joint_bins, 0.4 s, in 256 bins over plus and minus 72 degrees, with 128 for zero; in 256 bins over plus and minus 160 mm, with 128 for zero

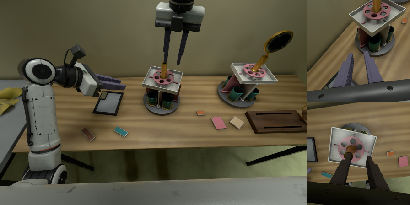R joints 110 15 -106 68 -68 88 65, 551 -84 271, 2 1 -100, -27 -96 -1, 38. L joints 21 11 0 117 46 -98 151, 511 129 181, 46 -57 -68, -78 -62 -1, 26. Torso joints 384. Base. Camera 143 -1 563, 58 -2 -81, -3 -100 0

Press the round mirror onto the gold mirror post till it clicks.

128 159 129 154 121 125 98 75 128 128 128 128 128 128 128 53 128 128 128 128
